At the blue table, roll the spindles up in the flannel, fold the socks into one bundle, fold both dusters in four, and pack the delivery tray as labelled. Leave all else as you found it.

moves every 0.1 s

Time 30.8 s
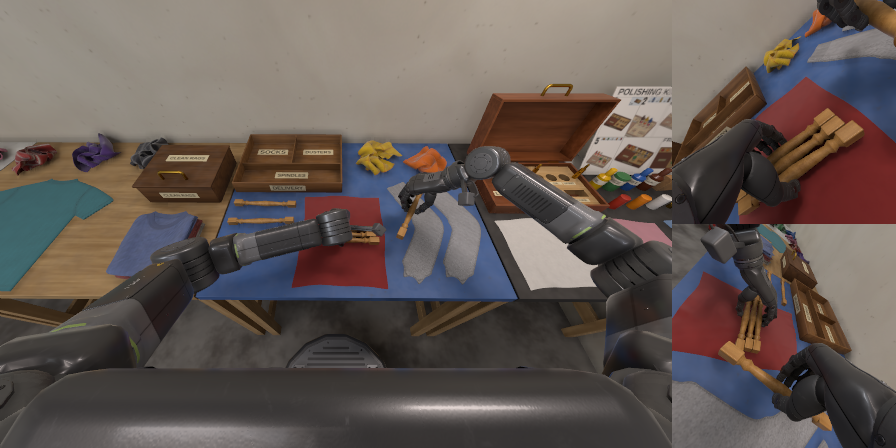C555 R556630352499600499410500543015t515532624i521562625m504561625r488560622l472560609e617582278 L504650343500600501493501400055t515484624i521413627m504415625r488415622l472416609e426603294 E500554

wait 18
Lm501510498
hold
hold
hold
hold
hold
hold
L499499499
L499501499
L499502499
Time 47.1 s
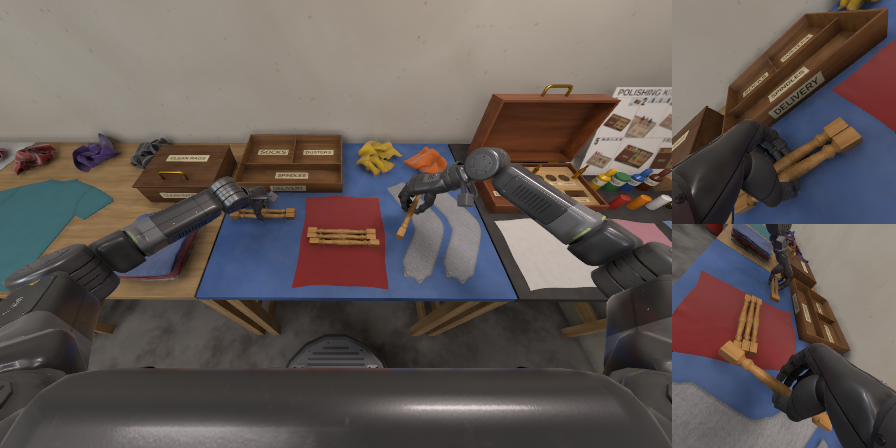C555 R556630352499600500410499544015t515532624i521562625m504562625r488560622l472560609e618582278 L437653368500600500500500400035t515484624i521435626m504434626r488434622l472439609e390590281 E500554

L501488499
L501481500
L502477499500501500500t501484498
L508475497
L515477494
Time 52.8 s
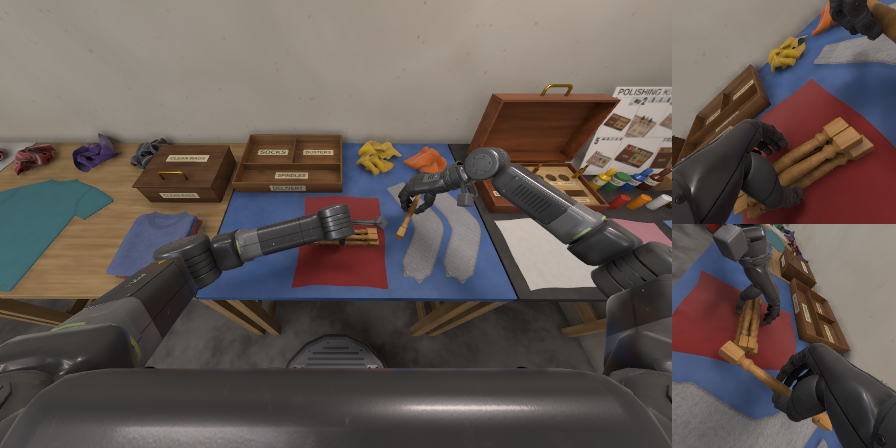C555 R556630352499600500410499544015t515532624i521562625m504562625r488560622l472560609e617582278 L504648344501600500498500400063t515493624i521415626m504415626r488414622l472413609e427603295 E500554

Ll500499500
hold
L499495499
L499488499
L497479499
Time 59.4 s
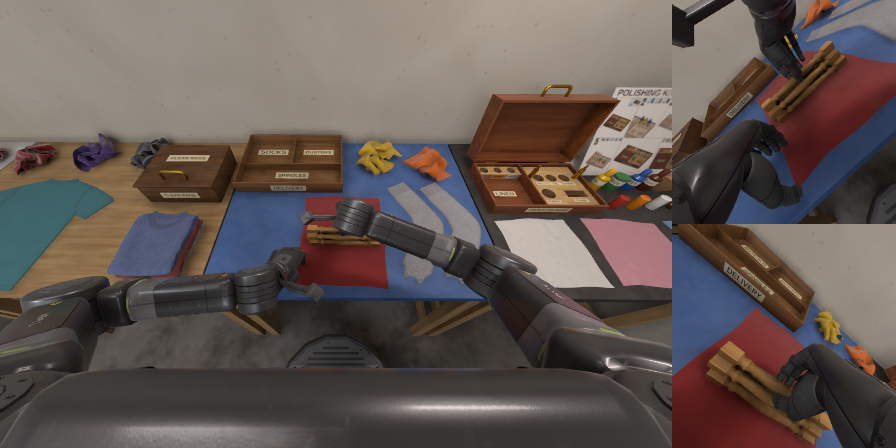C555 R505642343501600500498500600016t515531624i521562625m504562625r487560622l472560609e579605292 L473647309500600503482503402057t515489624i521417626m504418626r488417622l472416609e390599272 E500554

Rt500499500m500502500l500502500 Lt500488500i500511500m500511500r500512500l500511500
Rt500498500i500502500m500502500r500503500l500503500 Lt500497500i500506500m500506500r500505500l500505500
Rt500498500i500503500m500503500r500503500l500503500 Lt500498500i500505500m500503500r500504500l500503500
Rt500494500i500506500m500506500r500508500l500507500
Rt500493500i500506500m500507500r500509500l500509500 Lt500494499i500505499m500502499
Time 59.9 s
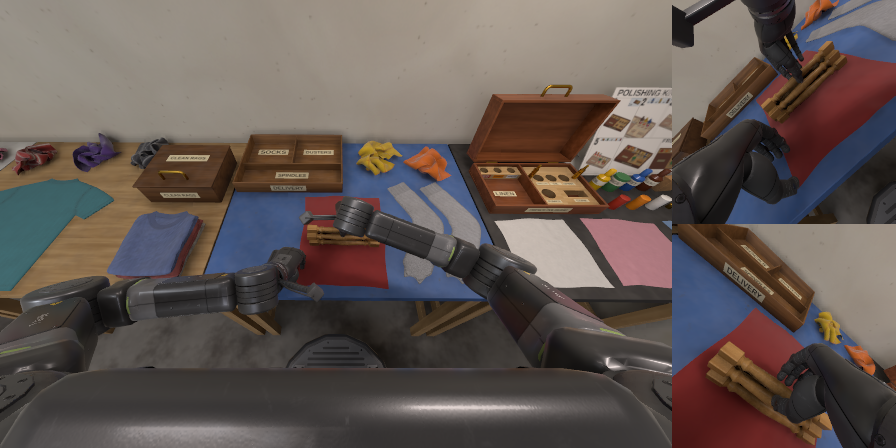C555 R505642343500600500498500600023t515528624i521566625m504566625r487564621l472564609e579605292 L473647309500600503482503402036t515479624i521428626m504429626r488428622l472426609e390599272 E500554

Rt500495500l500509500 Lt500501500i500501500m500501500
Rl500506500 Lt500499500
Ri500501500 Lm500499500
Li500499500
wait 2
R501498499
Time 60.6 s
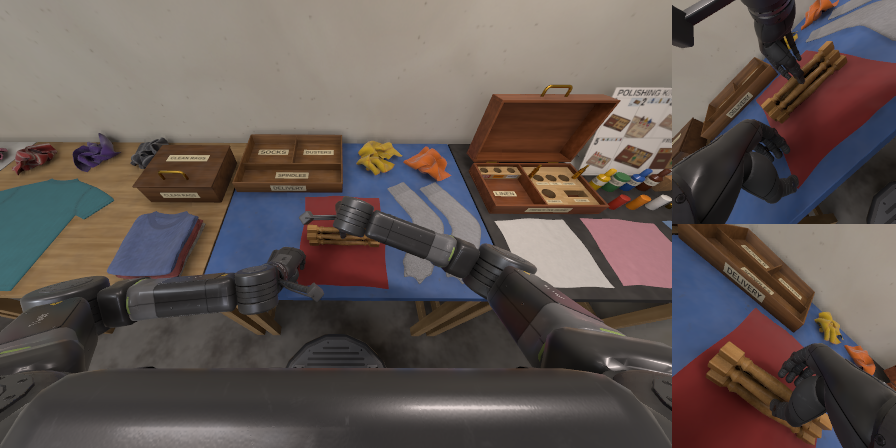C555 R505642343500600500498500600033t515523624i521571625m504571625r487571622l472573609e579605292 L473647309500600503482503402034t515478624i521429626m504429625r488429622l472426609e390599272 E500554

R501492499
R502485499
R505479495500500501500
R510477489500499501500
R518485480500497500500
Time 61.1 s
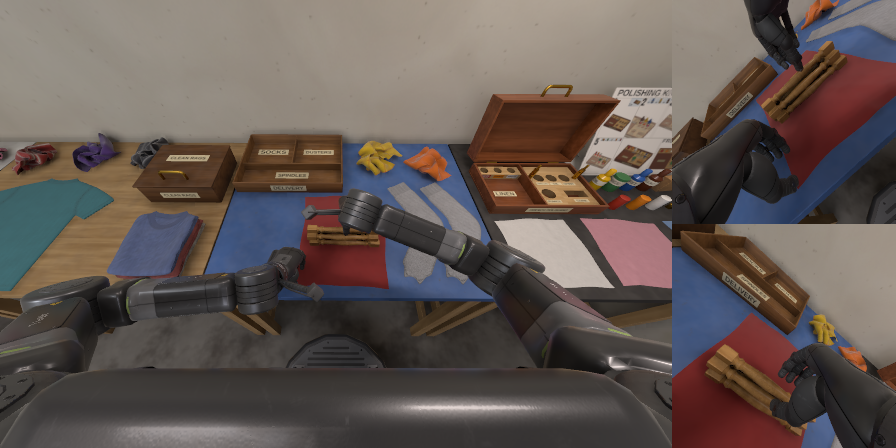C555 R508633340500600500497500600033t515523624i521571625m504571625r487572622l472573609e582603292 L473647309500600503482503402034t515477624i521429626m504429625r488429622l472426609e390599272 E500554

R525496472500496500500
R528502468500496500500
R528503467500495500500e536497478
R527506468500495500500e536495476 L501500499
R525511468500496500500e533496473 L501501500
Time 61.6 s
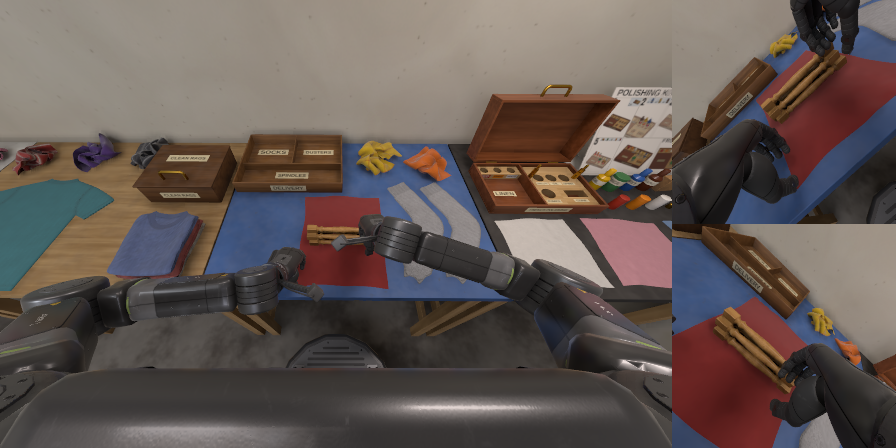C555 R522636324499600501488499599033t515523624i521571625m504571625r487572622l472573609e599603282 L473647309500600503482503402034t515477624i521429626m504429625r488429622l472426609e390599272 E500554

R521518469500497500500 L502502500
R517523472501497500500 L503502500
R513526474502498500500 L503503500
R510525478502498500500 L503503500
R506520484 L502503500
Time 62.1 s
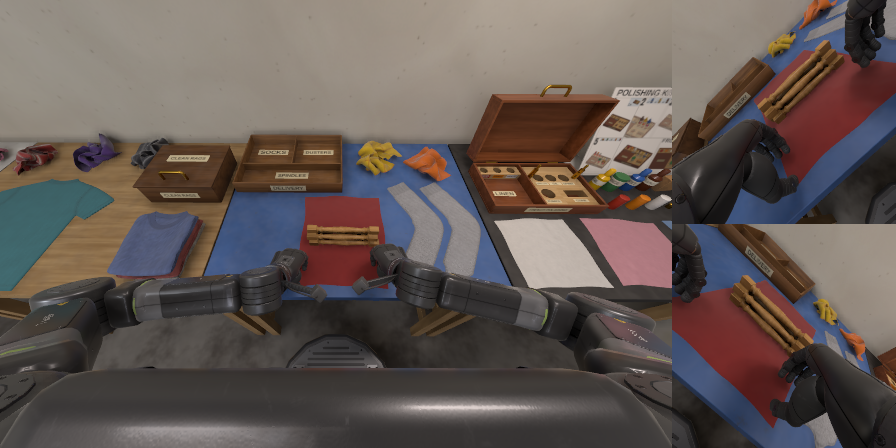C555 R529648310499600503484497599033t515523624i521571625m504571625r487572622l472573609e610603267 L474649309500600504482504402034t515477624i521429626m504429625r488429622l472426609e391600273 E500554

R504514489 L502503501
R502507495 L502503501
R501502499 L503503501
R500500500
L501501500
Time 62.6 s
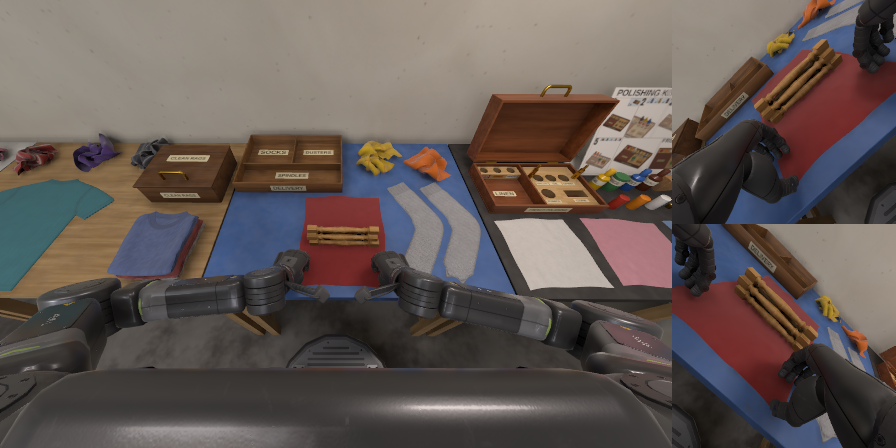C555 R530651308499600503484497599033t515523624i521571625m504571625r487572622l472573609e612604263 L476650309500600504482503402034t515477624i521429626m504429625r488429622l472426609e392602273 E500554

hold
L500500500
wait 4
R499500501
L499500501
hold
hold
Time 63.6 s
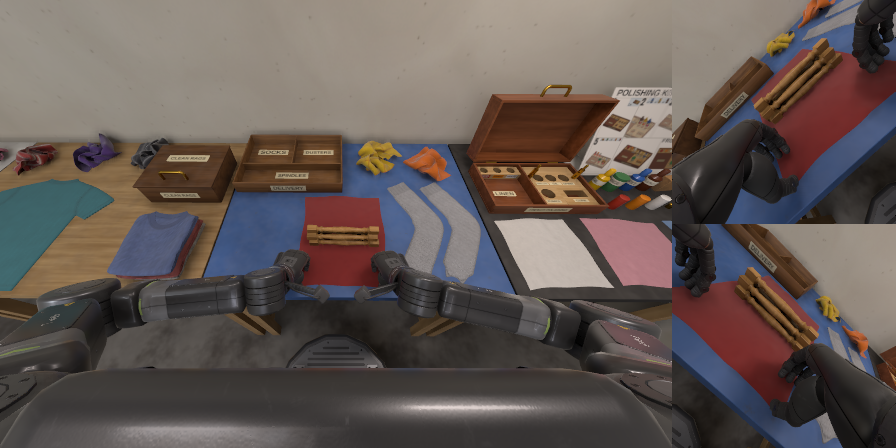C555 R530651308499600503484497599033t515523624i521571625m504571625r487572622l472573609e612604263 L476651309500600504482504402034t515477624i521429626m504429625r488429622l472426609e392602273 E500554

L500499500
L500499500500501500500
R500501501 L500501501
R501502501500499500500 L500503501499500500500
R501503501 L500503501
R501503501 L501503501
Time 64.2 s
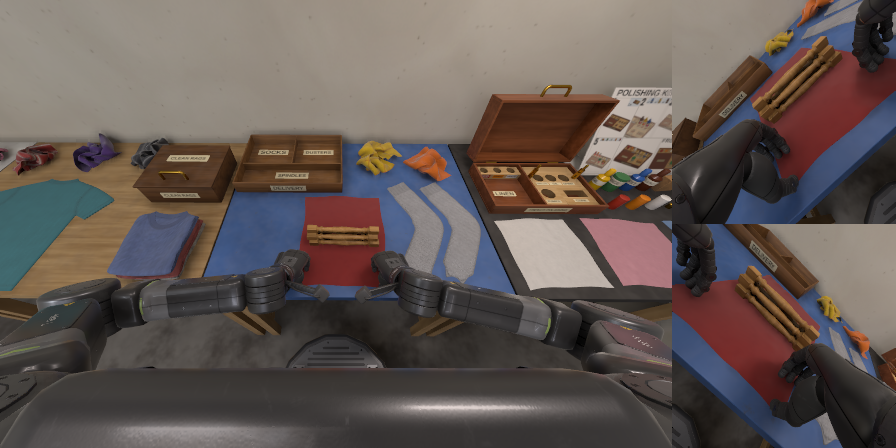C555 R530652309499600503483497599033t515523624i521571625m504571625r487572622l472573609e612604263 L475652310500600503482503402034t515477624i521429626m504429625r488429622l472426609e392602273 E500554

R500503501499500500500 L501503501499501499500
R500502501 L500503501
hold
R500500501
hold
Rt501500500
hold
R500501500 L500501500
R500502500 L500502500
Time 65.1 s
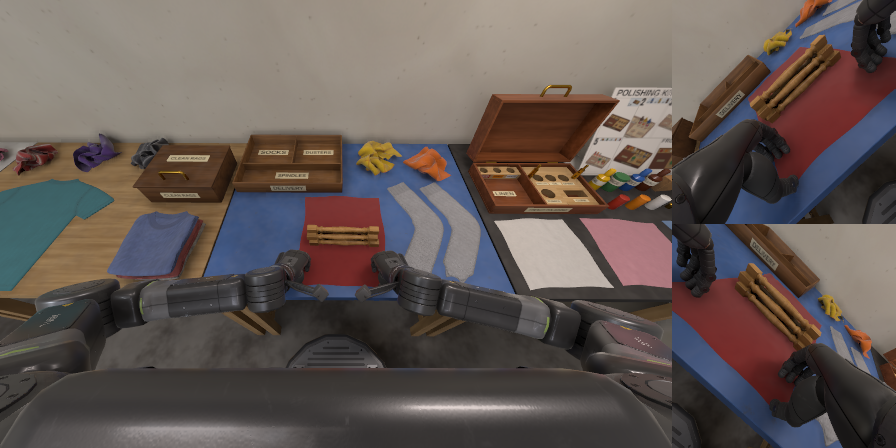C555 R530653309499600502483498599033t515522624i521571625m504571625r487572622l472573609e612604263 L476653310501600502481502402034t515477624i521429626m504429625r488429622l472426609e392602272 E500554

L500503500
hold
hold
L500502501
hold
hold
Lt500500501i500500499
hold
Lt501500501
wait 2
Rt500504500i500496500m500496500r500495500l500495500 Lt501493500i500503501m500505500r500506500l500505500
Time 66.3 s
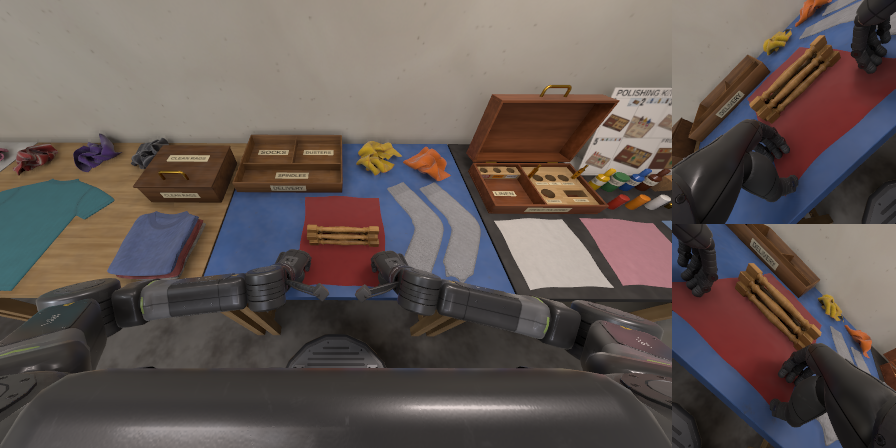C555 R530653309499600502483498599033t515523624i521571625m504571625r487571622l472573609e612604264 L476653310501600502481502402034t515477625i521429625m504429625r488429622l472427609e392602273 E500554

L499502500
Rt500505500i500496500r500495500l500495500 Li500504500r500506500l500505500
R500502501t500504500i500496500m500496500r500495500l500495500 Lt500493499i500506500m500505500r500506500l501505500
Rt500504500i500496500m500496500r500495500l500495500 Lt500493499i500506500m500505500r500506500l501505500
Rt500504500i500496500m500496500r500495500l501494500 Lr500506500l500505500
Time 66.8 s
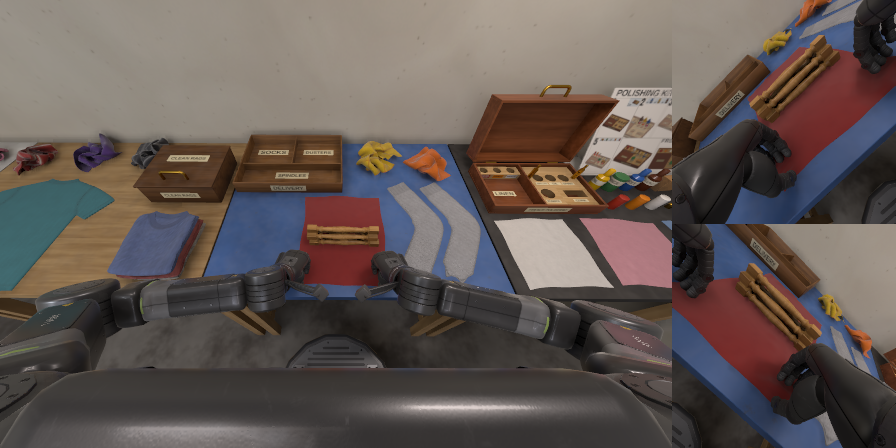C555 R530653309499600502483498599022t514527624i521564625m504564625r487563622l472565609e612604264 L476653310501600502481502402018t515470625i521437626m504437625r488439622l473435609e392602273 E500554

Rt501505500i500496500m500496500r500495500l501494500 Lt500495500i500506500m500505500r500506499l500505500
Rt501505500i500496500m500496500r500495500l500495500 Lt500495500i500506500m500505500r500506500l500505500
R500503501t500505500i500496500m500496500r500495500l500495500 Lt500495500i500506500m500505500r500506500l500505500
Rt500505500i500496500m500496500r500495500l500495500 Lt500494500i500506500m500505500r500505500l500505500
R500502501t500505500i500496500m500496500r500495500l500495500 Lt500494500i500506500m500505500r500506500l500505500
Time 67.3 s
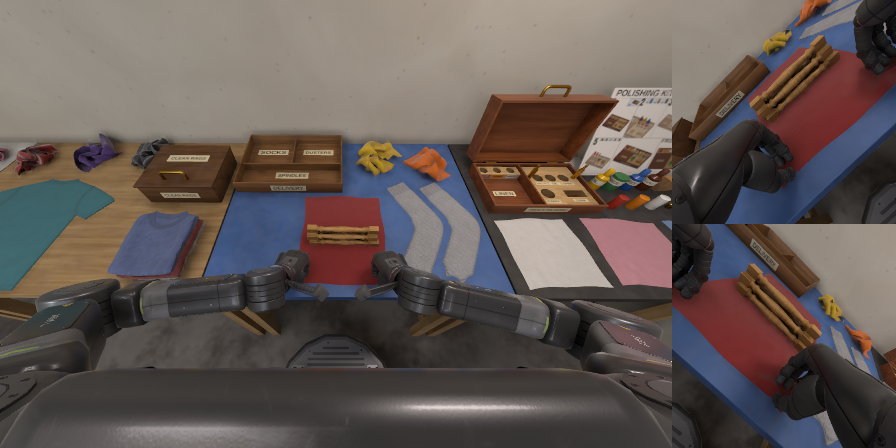C555 R530653309499600502483498599010t514533625i521558625m504558625r487555622l472556609e612604264 L476653310501600502481502402006t515465625i521445626m504444625r488448622l472443609e392602273 E500554

Rt501505500i500495500m500496500r500495500l500494500 Lt500493499i500506499m500505500r500506500l500505500
Rt501506500i500495500m500496500r500495500l500494500 Lt500492499i500507499m500505500l500506500
Rt500505500i500495500m500496500r500495500l500495500 Lt500492499i500506499m500505500l500506500
Rt500506500i500495500m500496500r500495500 Lm500505500
Rt500506500i500495499m500495500 Lt501493499m500504500
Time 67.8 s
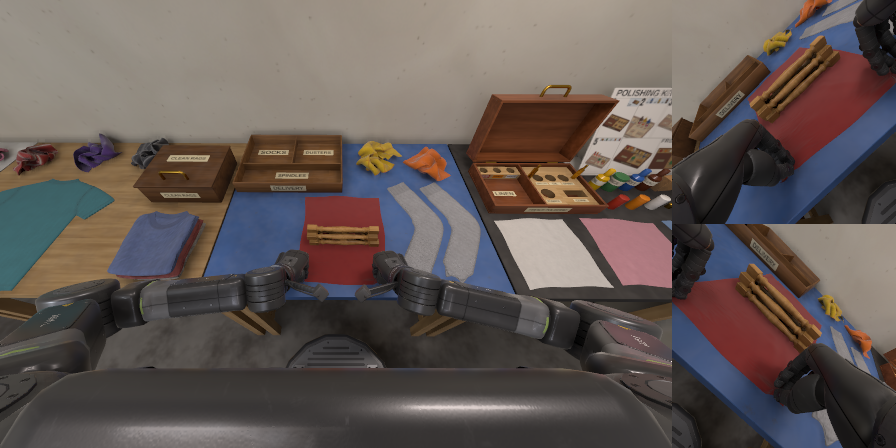C555 R530653309499600502483497599000t515539625i521553626m504553625r487549622l472549609e612604264 L476653310501600502481502402000t514460625i522451625m504450626r488453622l472450609e392602273 E500554

Rt500507499i500494498m500495500 Lt501493498i499504499m500502499
Rt500503499m500495500 Lt502484495i499508497m500504498
Rt501508497m500499499 Lt503477491i498511495m500505497
Rt502516494i499492497m501497497 Lt503476490i498513494m501505497
Rt503524491i498488496m501496497
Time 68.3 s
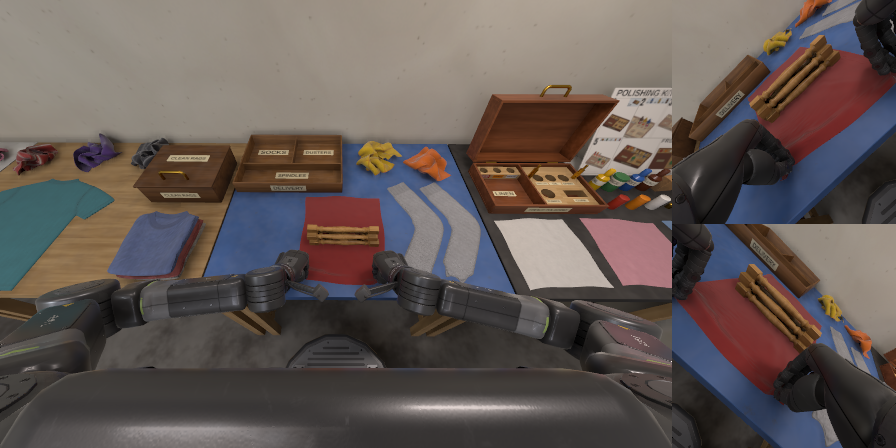C555 R530653309499600502483497599000t515540625i522551626m504551625r487547622l472549609e612604264 L476653310501600502481502402000t514456624i522451625m504453625r488453622l472451609e392602273 E500554

Rt503524490i498487495 L500502501
hold
hold
L500503501
Rt503518492
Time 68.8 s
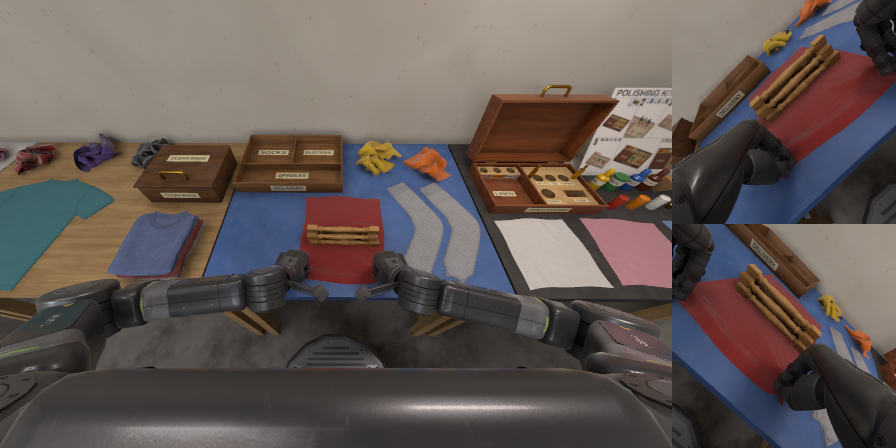C555 R530653310499600503483497599000t514545623i522550625m504552626r487547622l472549609e612604264 L476653310501600502481502402000t514455624i523451625m505453625r488453622l472451609e392602273 E500554

R501503500 L500502500
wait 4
L500503501
hold
hold
L500502500
hold
R501502500
hold
hold
R501503500 L500503501
hold
hold
R501501500499500500500 L500501500
R501499500 L500498500
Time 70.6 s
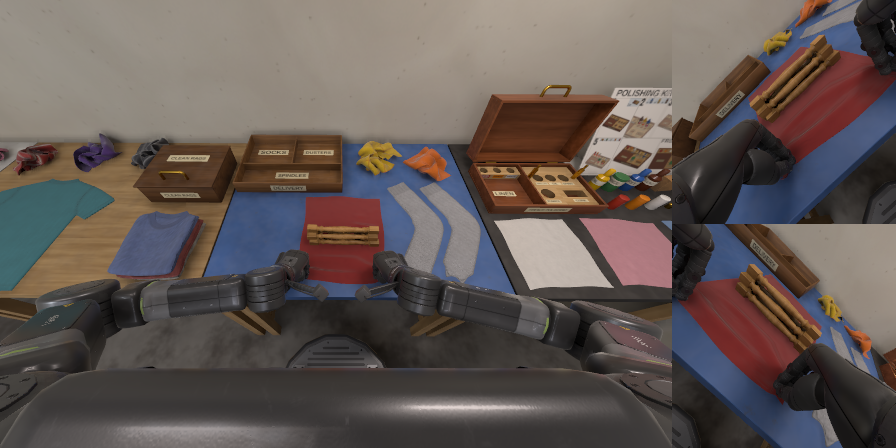C555 R530653310499600503483497599000t514545623i522550626m504552626r487547622l472549609e612604264 L476653310501600502481502402000t515455624i523451625m505452625r488453622l472451609e392602273 E500554

R501495501 L500495501
R500492500 L500491501500499501500
R500490500 L500490500
R500490500499500499500 L500489500
R500490500 L499490501
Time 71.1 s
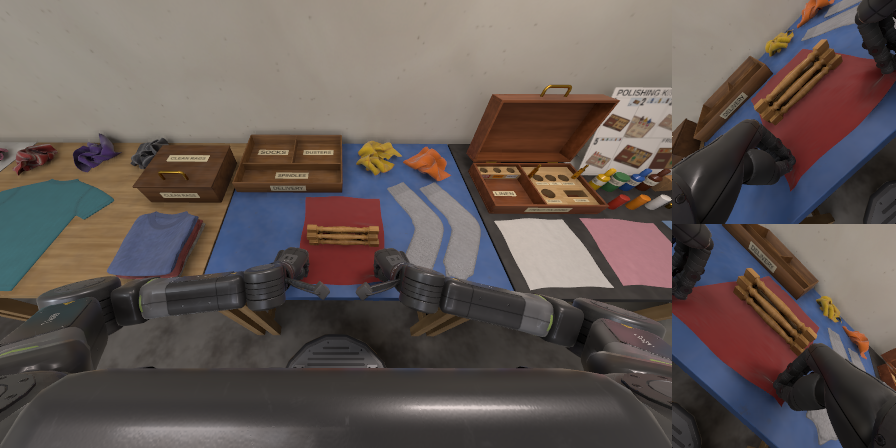C555 R530649309500600502483498599000t514545623i522550626m504552626r487547622l472549609e612603264 L476649310500600502482502402000t515455624i523451625m505452625r488453622l472451609e392601273 E500554

R499490500 L499491501
R500492500 L500492500t501497499i497501499m499498500r500496500l500496500
R500494500 L500494499
Lt501498499
L500499500t500499499i499503499
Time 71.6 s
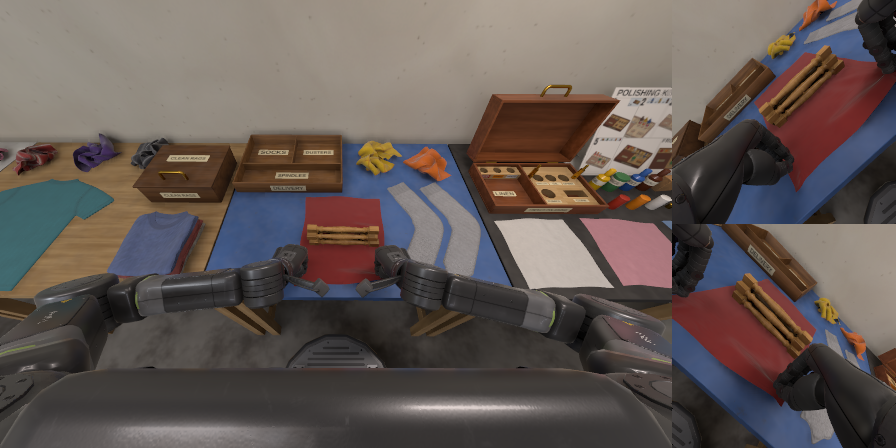C555 R530646309500600501483499599000t514545623i522550626m504552626r487547622l472549609e612602265 L476646310500600502482502402000t514456624i521448626m504451625r488449622l472447609e392600274 E500554

Lt500498499i500503499
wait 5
L500499500
hold
hold
Li500502499
Lt500498498
hold
Lm500499500
L500501500499500500500t500503500i500497501m499494501r500495500l500495500
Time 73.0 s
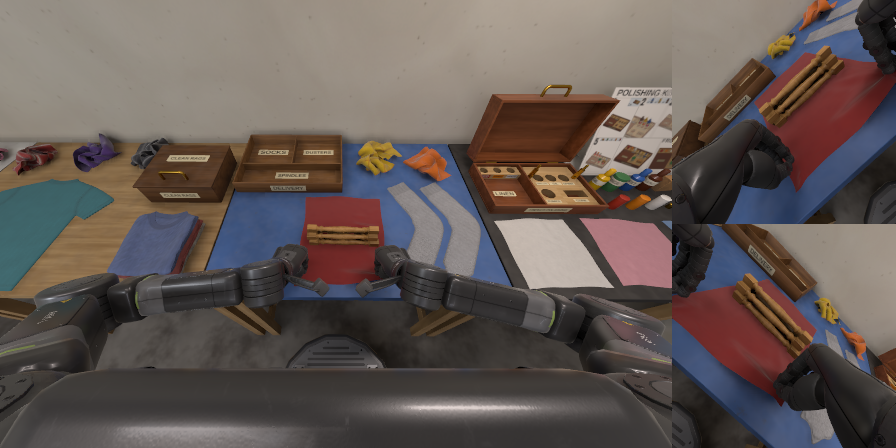C555 R530646309500600501483499599000t514545623i522550626m504552626r487547622l472549609e612602265 L476646310500600502482502402000t514457623i522448625m504451624r488449622l472447609e392600274 E500554

L500502501t500515501i502486501m499486502r500490500l498487501
L500503502t500523501i501480501m499481502r500479501l500483500
L500504502t500521501i500482500m500482501r500484500l501484500
L500505501t500512500m501488499r500491499l501490499
L501505501i499496499r500495499l501494499
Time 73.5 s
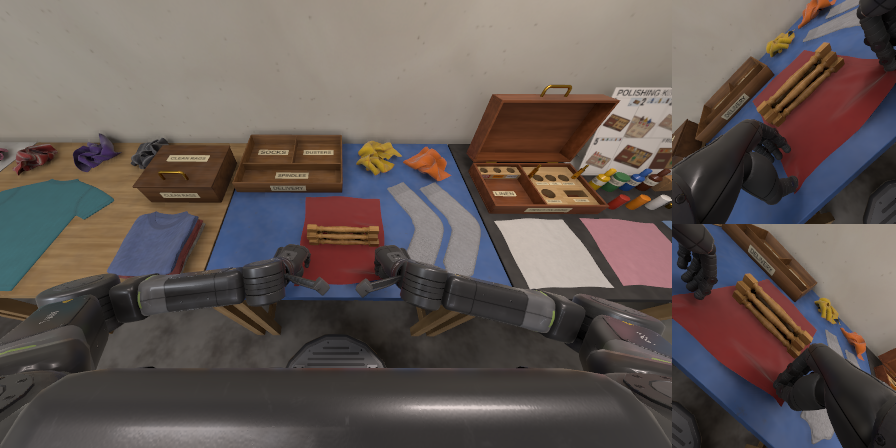C555 R530646309500600501483499599000t514545623i522550626m504552626r487547622l472549609e612602265 L476648311500600501482501402037t514479624i522427626m503429626r488430622l472428610e392601274 E500554

L501505501i499499499
L500505501499500500500
L500506501
L501505502t501499500i499500500
L501505502
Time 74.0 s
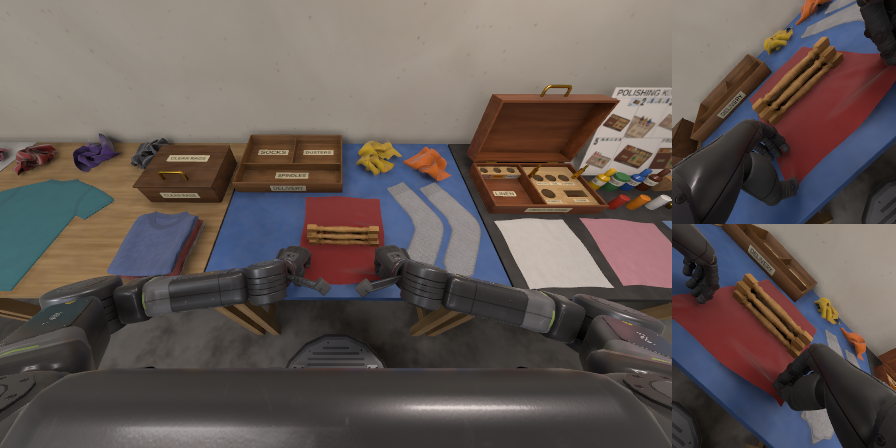C555 R530646309500600501483499599000t514545623i522550626m504552626r487547622l472549609e612602265 L476651311500600500482500402039t515480624i521427625m504427625r487427622l473425609e393602274 E500554

L500505502
L500504501
hold
L500500500
L500500500
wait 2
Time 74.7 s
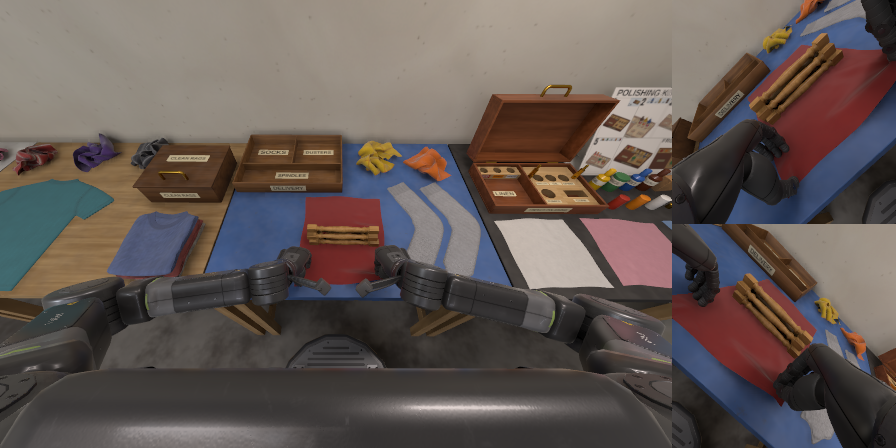C555 R530646309500600501483499599000t514545623i522550626m504552626r487547622l472549609e612602265 L476653312500600500482500402038t515480624i521427625m504427625r487427622l473425609e393602273 E500554

hold
L500501500
L500502500
L500504500499500500500
hold
Li501500500
hold
Lt500500501
Lt500499501
Lm500499501
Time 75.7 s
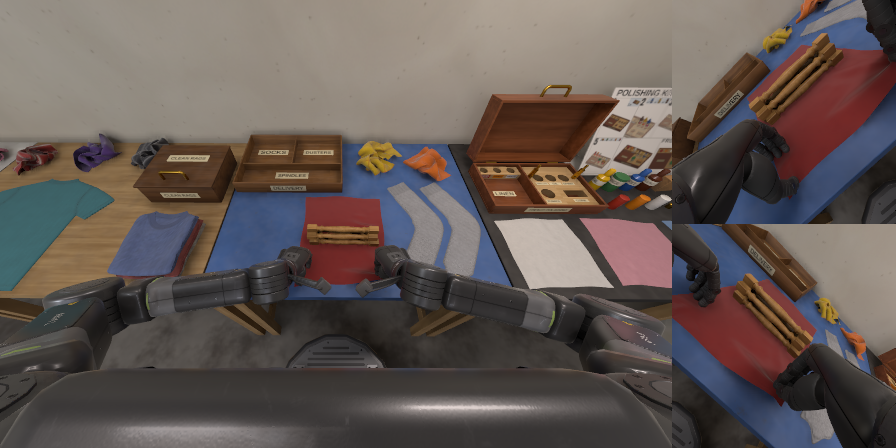C555 R530646309500600501483499599000t514545623i522550626m504552626r487547622l472549609e612602266 L476653312500600500482500402037t515479625i521427625m504427625r487427622l473425609e393602273 E500554

hold
Li500499501
hold
Lt500496500i500501501m500502501r500502500l500503500
Lt500494500i500506500m500505500r500505500l500506500
L499503499t500493500i500507500m500505500
Lt500494500i500508500m500506500r500505500l500505500
Lt500494500i500508500m500505500r500505500l500505500
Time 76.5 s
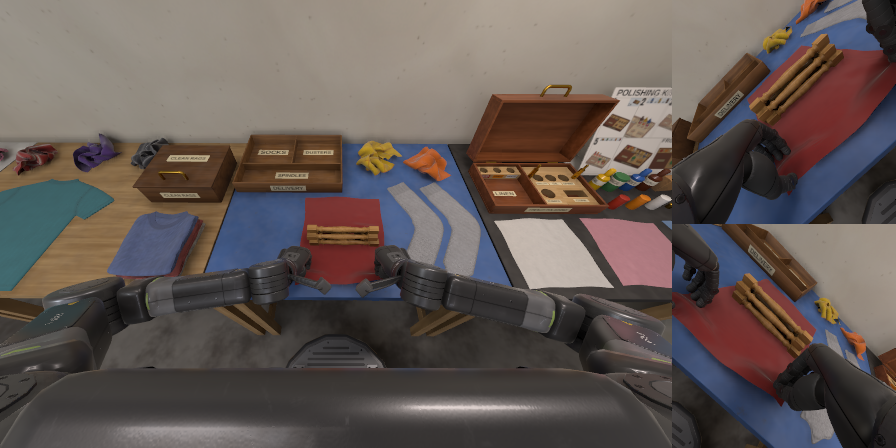C555 R530646309500600501483499599000t514545623i522550626m504552626r487547622l472549609e612602265 L476653312500600500482500402026t515473625i521432626m504432626r487432622l472431609e393602273 E500554

L499504499t500494499i500508499m500506499r500505500l500505500
Lt500495500i500509499m500506500r500505500l500505500
L499504498499500501500t500495500i500505499m500505500r500505500l500504500
Lt500496500i500502499m500505500r500505500l500504500
Lt500495500m500505500r500505500l500504500
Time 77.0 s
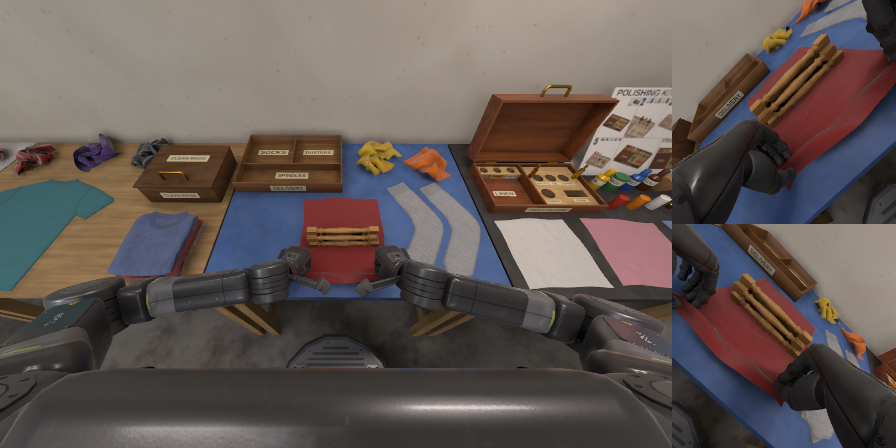C555 R530646309500600501483499599000t514545623i522550626m504552626r487547622l472549609e612602266 L476653312500600500482500402011t515466625i521440626m504441625r487439622l472438609e393603273 E500554

Lt500494500m500505500r500505500l500504500
Li500499500m500505500r500505500l500504500
Lt501493500m500506500r500505500l500504500
Lt501491499m500506499r500505500l500505500
L498503501t501490499m500506500r500505500l500505500
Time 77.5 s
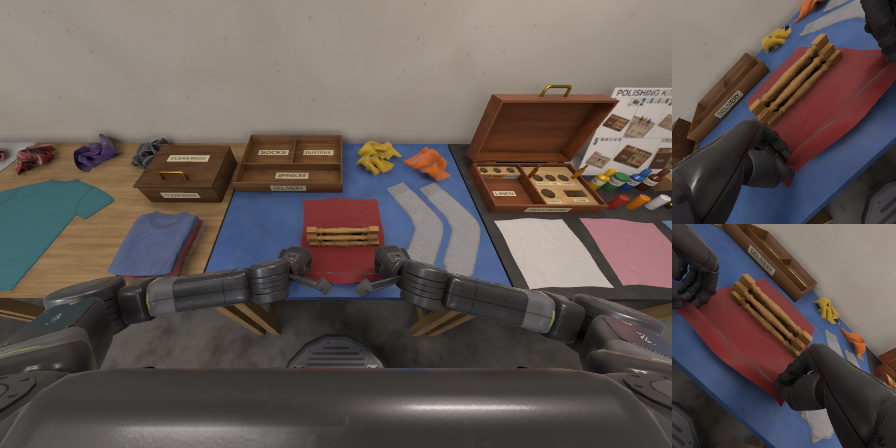C555 R530646309500600501483499599000t514545623i522550626m504552626r487547622l472549609e612602266 L477653312500600500482500402005t514463626i521439625m504447626r487446622l472444609e394602274 E500554

Li500499500m500506499r500505500l501505500
Lt501490496i500503499m500503498r500501500l501502500
Lt501481493i499510498m501506497r500502500l501502500
Lt502475490i499513497m501508496
L499503499
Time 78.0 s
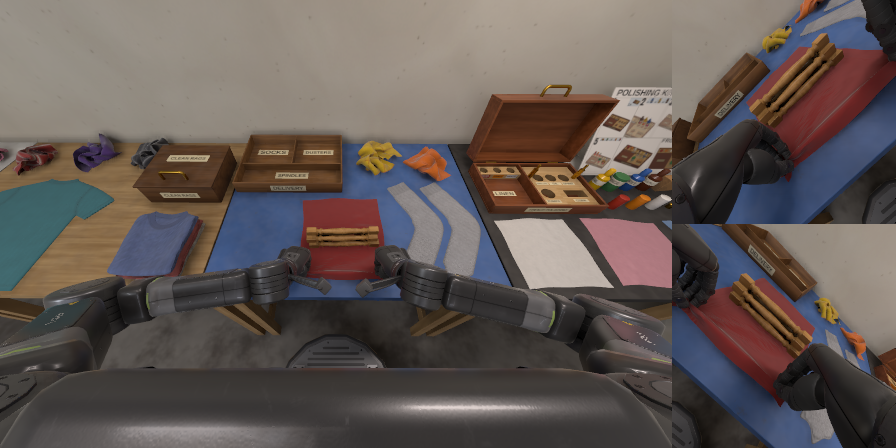C555 R530646309500600501483499599000t514545623i522550626m504552626r487547622l472549609e612602266 L476653312500600500482500402000t517456625i521442625m504450626r487451622l473449609e393602273 E500554

Ll500501500
hold
L499504499
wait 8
L498503499
hold
L499504499
hold
hold
L498501499
L498498498
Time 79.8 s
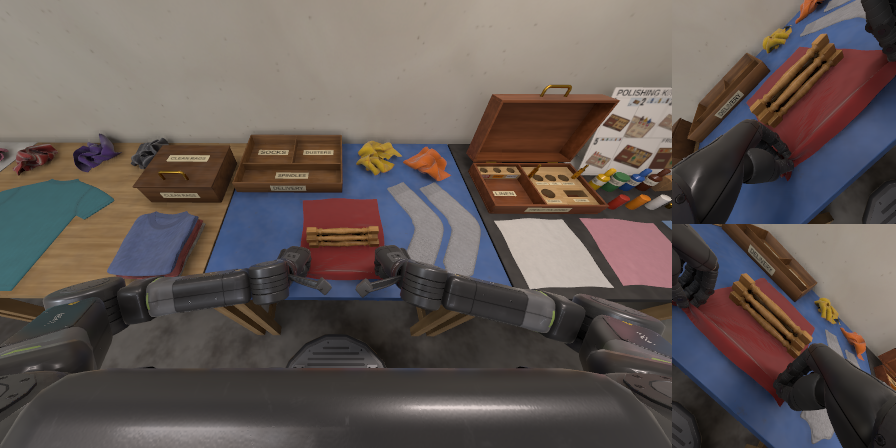C555 R530646309500600501483499599000t514545623i522550626m504552626r487547622l472549609e612602266 L476653312500600500482500402000t517455625i521441626m503450626r487452622l473450609e393603273 E500554

L498494498
L498490498
R500499500 L499488498
L499488498
L499489499
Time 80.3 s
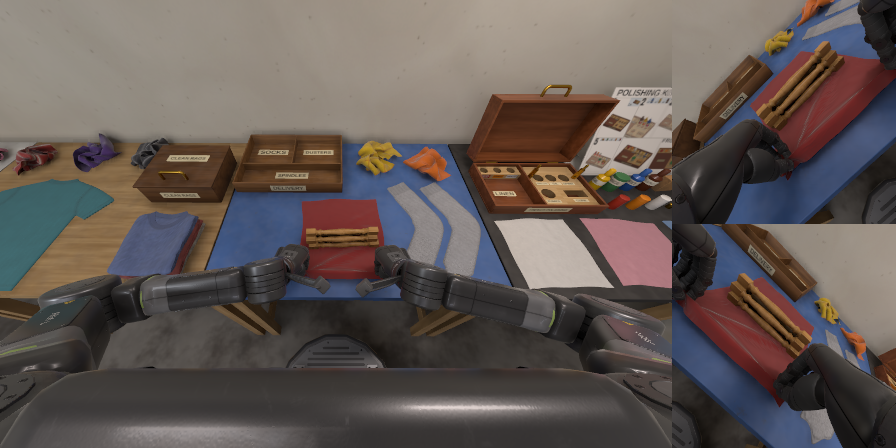C555 R530646309500600501483499599000t514545623i522550626m504552626r487547622l472549609e612602265 L476648311500600500482500402000t517455625i521441626m503450626r487452622l473450609e393601274 E500554

L499492499
L499496499
hold
hold
R500498501499500500500 L500498501
R500496503 L500497502499500500500
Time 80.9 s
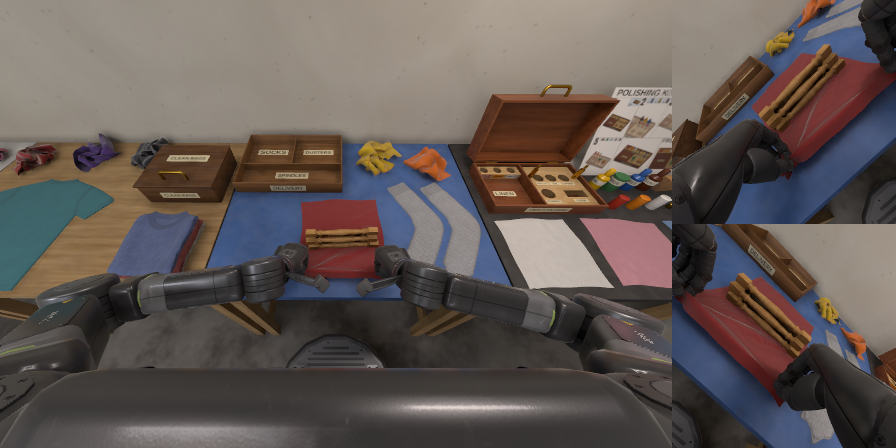C555 R530646309500600501483499599000t514545623i522550626m504552626r487547622l472549609e612602266 L476646311500600499482499402000t517455625i521441626m503450626r487452622l473450609e393601274 E500554

R500494504499500500500 L500495503
R500494504498500500500 L500494504499500500500
R500493505498500500500 L500493504498500499500
R500492507498500500500 L500493505
R501490509498501500500 L500492506498500500500
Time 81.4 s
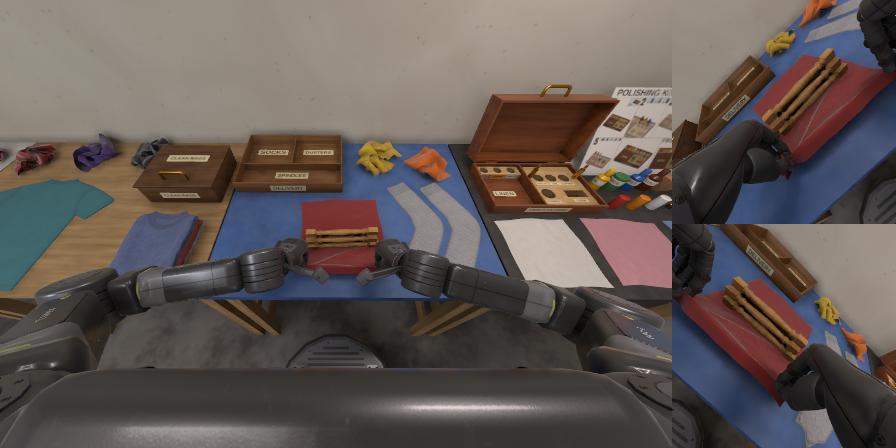C555 R530642312500600498483502599000t514545623i522550626m504552626r487547622l472549609e611601269 L476643313500600497482497402000t517455625i521441626m503450626r487452622l473450609e393599276 E500554

R501490509497501500500 L500492507498500500500
R501489511496500501500 L500491509497500500500
R500489512495500501500 L500491510495500500500
R500488512495500501500 L500491511495500500500
R500489512494500500500 L500492511495500499500
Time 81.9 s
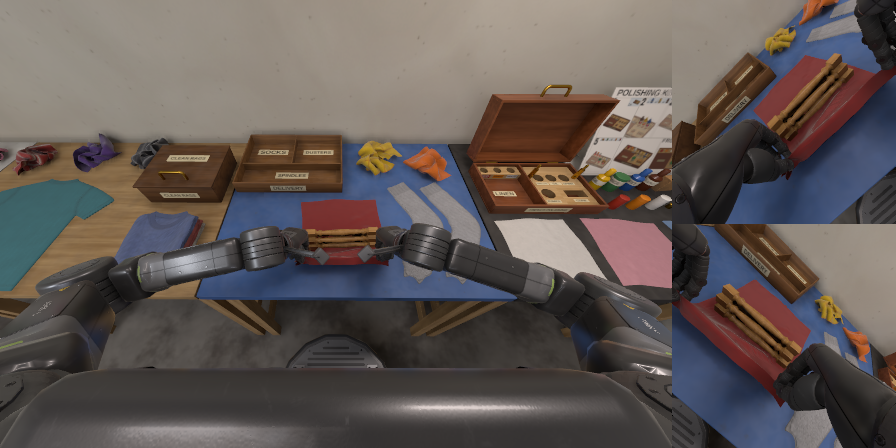C555 R531637317499599490484510598000t514545623i522550626m504552626r487547622l472549609e610598274 L476639317500599490482490402000t517455625i521441626m503450626r487452622l473450609e394597280 E500554

R500489514494500500500 L500492511494500499500e501491510
R500490514494500501500 L499492512494500500500e502490511
R501491515494500501500 L499493513494500500500
R501492515494500500500 L500494512493500499500
R500493515494500500500e495492514 L500494513493500499500
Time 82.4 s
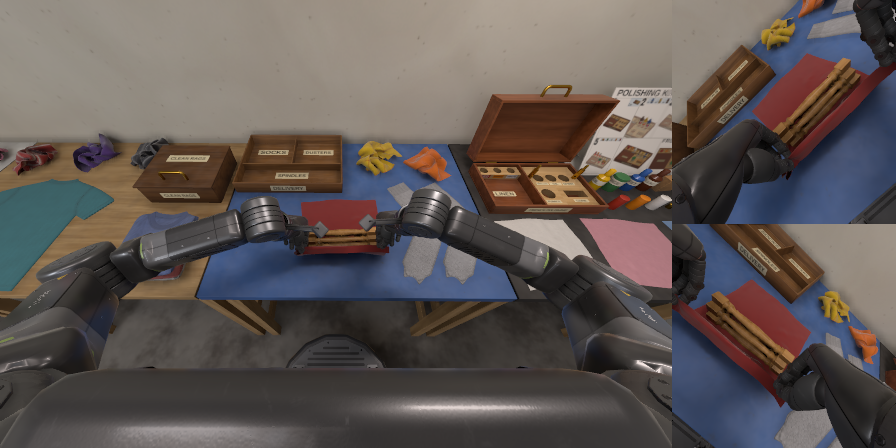C555 R531632325498598479483521596000t514545623i522550626m504552626r487547622l472549609e607595280 L476636323502598478482479404000t517455625i521441626m503450626r487452622l473450609e395593285 E500554

R500494515493500501500 L500495514494500500500
R500495516493500501500 L500496514493500500500
R500496516493500501500 L500496513493500499500
R500497516493500501500 L500497514493499499500
R501498517492501500500 L500498515492499500500
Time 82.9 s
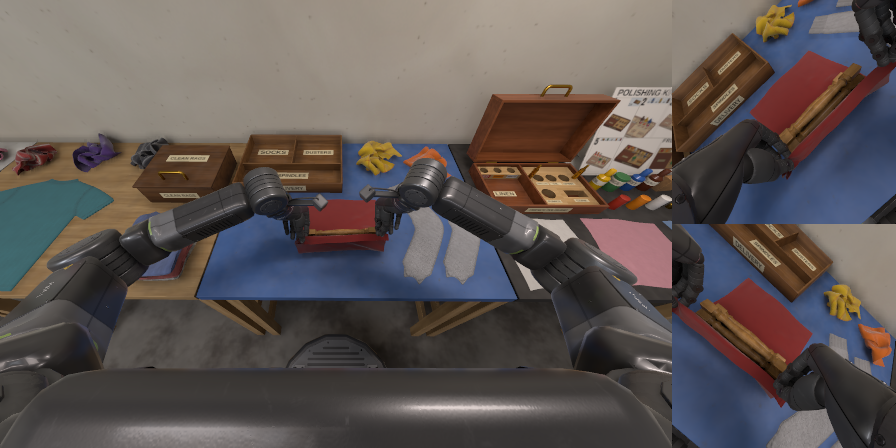C555 R531630333496594465483533593000t514545623i522550626m504552626r487547622l472549609e604592287 L476634331503594466482467407000t517455625i521441626m503450626r487452622l473450609e399591290 E500554

R501499517492501500500 L500499514492500500500
R500501516492500501500 L500500514492500499500
R500502516493500501500 L499501513492500499500
R500503515493500501500 L499501513493500499500
R501504515493501500500 L500502512493499500500
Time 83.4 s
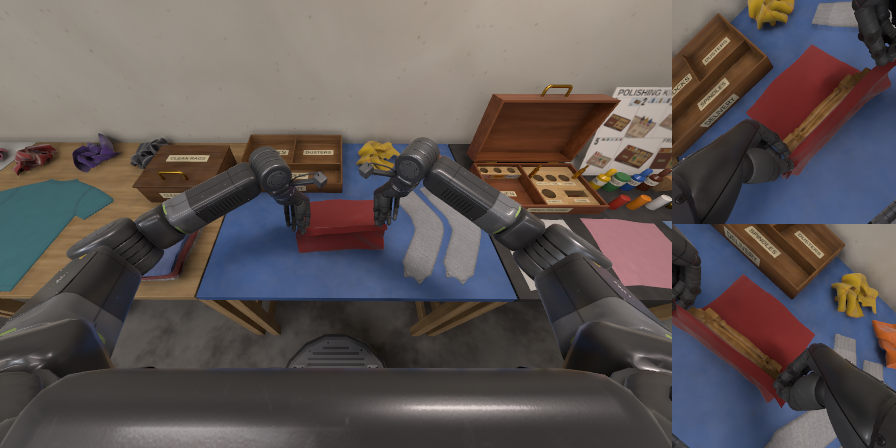C555 R531631342495588452483547587000t514546623i522550626m504552626r487547622l472549609e597591293 L476634338504587452482453414000t517455625i521441626m503450626r487452622l473450609e405589295 E500554

R501506514493501500500 L500503511493499500500
R500507513493500500500 L500503510494500500500
R500507511494500500500 L499503508494500500500
R500507509495500501500 L500503507494500499500
R500506508495501501500 L500503506495499499500
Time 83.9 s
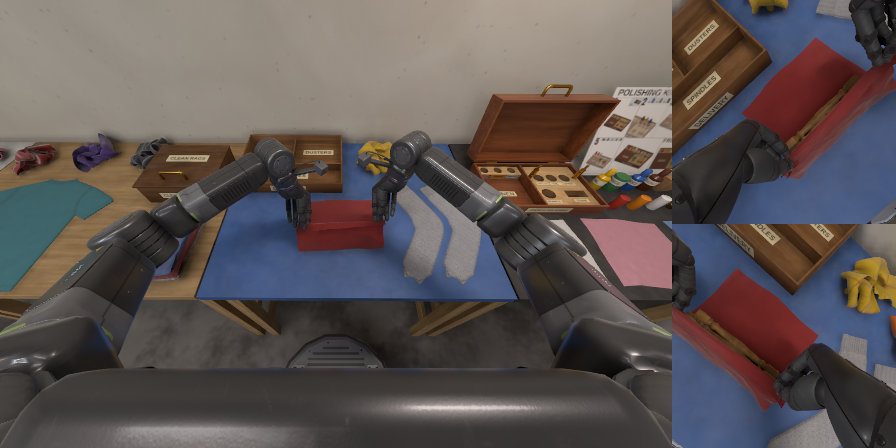C555 R531635348494581441483557580000t514546623i522550626m504552626r487547622l472549609e590590297 L476636343505580441482442420000t517455625i521441626m503450626r487452622l473450609e411589298 E500554

R501505507496501500500 L500502505496499500500
R500505505497500500500 L500502504497500500500
R500504503497500500500 L499502504498500500500
R500503502498500500500 L499502502498500500500t500479491
R500501501 L499502500
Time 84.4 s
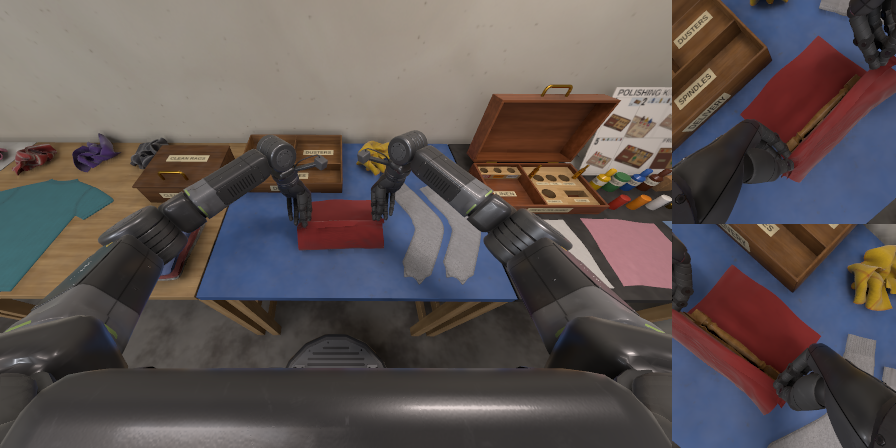C555 R531637351493577436483562576000t514546623i522550626m504552626r487547622l472549609e585590300 L476637345506577436482438424000t517455625i521441626m503451626r487452622l473450609e414588300 E500554

hold
R500499500500500500500
hold
hold
L499501498
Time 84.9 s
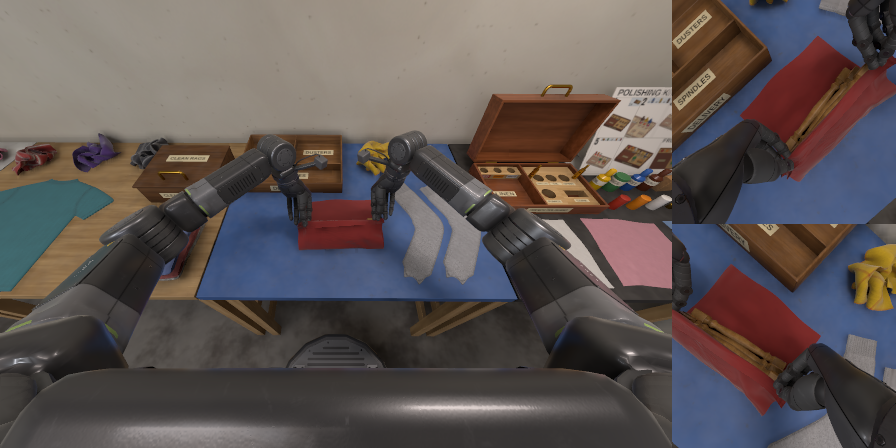C555 R531638351493576436483563576000t514546623i522550626m504552626r487547622l472549609e585589300 L476637346506577436482438424000t517455625i521441626m503451626r487452622l473450609e414588300 E500554

hold
R500498498
hold
hold
hold
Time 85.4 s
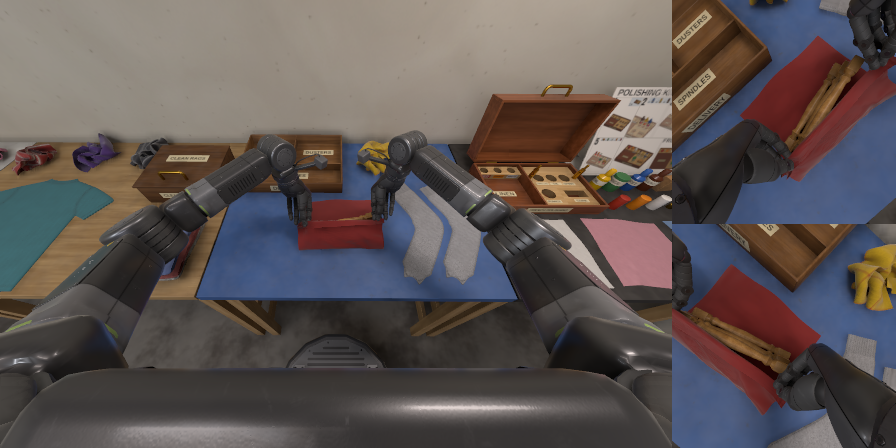C555 R531637351493576436483563576000t514546623i522550626m504552626r487547622l472549609e585589300 L476637346506577436482438424000t517455625i521441626m503451626r487452622l473450609e414588300 E500554

hold
hold
hold
hold
hold
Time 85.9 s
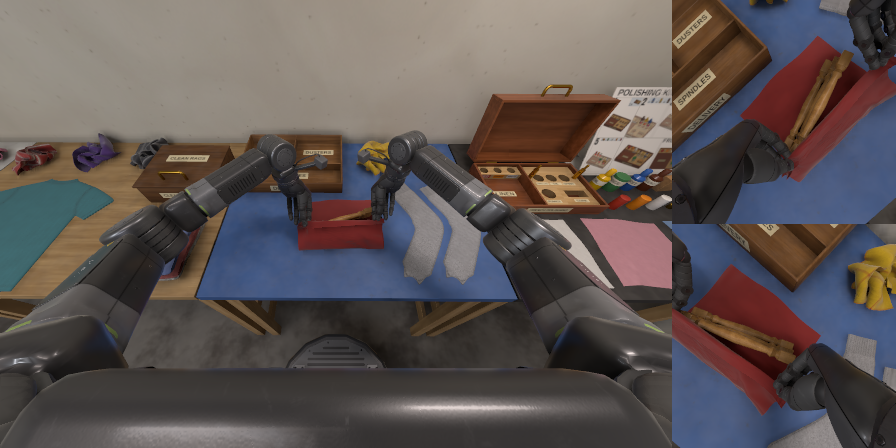C555 R531637351493576436483563576000t514546623i522550626m504552626r487547622l472549609e585589300 L476637346506577436482438424000t517455625i521441626m503451626r487452622l473450609e414588300 E500554

hold
hold
hold
hold
hold
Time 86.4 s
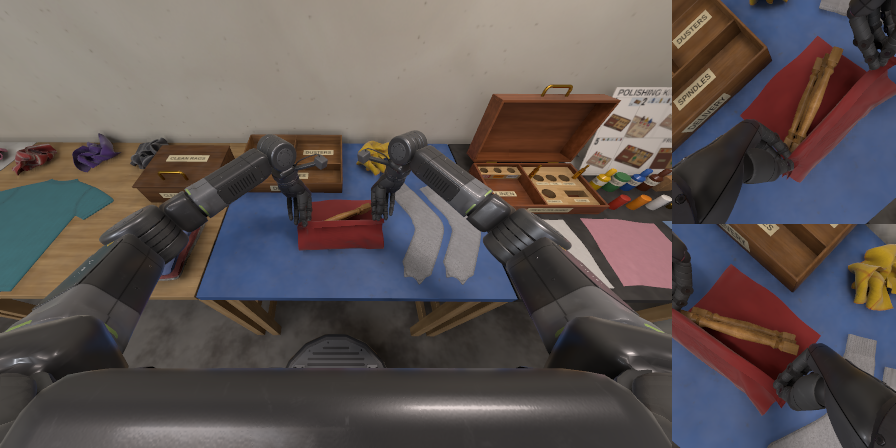C555 R531637351493576436483563576000t514546623i522550626m504552626r487547622l472549609e585589300 L476637346506577436482438424000t517455625i521441626m503451626r487452622l473450609e414588300 E500554

hold
hold
hold
hold
hold
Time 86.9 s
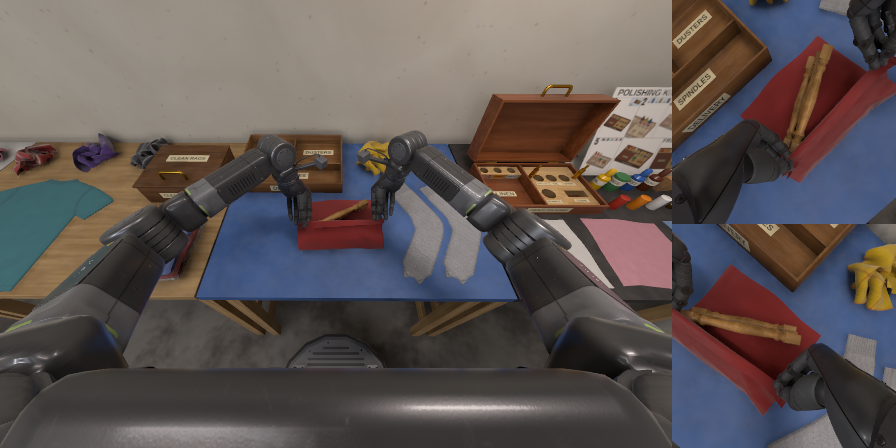C555 R531637351493576436483563576000t514546623i522550626m504552626r487547622l472549609e585589300 L476637346506577436482438424000t517455625i521441626m503451626r487452622l473450609e414588300 E500554

hold
hold
hold
hold
hold
